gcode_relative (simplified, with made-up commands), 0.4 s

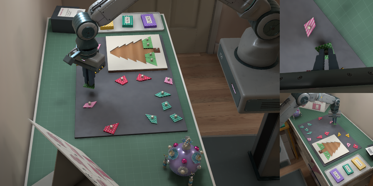R 683 96 63, 0 -1 -100, 83 -55 1, 8. Camera 600 1119 924, -7 -74 -67, -100 7 3

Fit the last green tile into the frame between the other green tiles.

G91 G1 X-62.1 Y-65.5 Z5.0 A-0.1 B-0.2 C-19.3 S5.6
